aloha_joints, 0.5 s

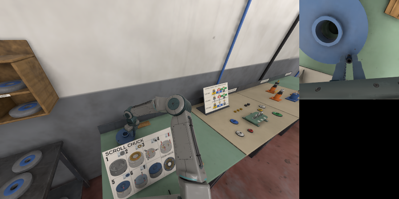R joints 9 54 52 94 -49 58 -166, 559 236 106, 0 0 -100, 72 -69 0, 12. Torso joints 599. Base. Camera 13 144 773, 85 -6 -53, -7 -100 0
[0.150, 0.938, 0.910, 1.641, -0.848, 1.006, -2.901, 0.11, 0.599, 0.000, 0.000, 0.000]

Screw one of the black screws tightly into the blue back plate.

[0.140, 0.958, 0.891, 1.645, -0.866, 0.981, -2.889, 0.00, 0.599, 0.000, 0.000, 0.000]
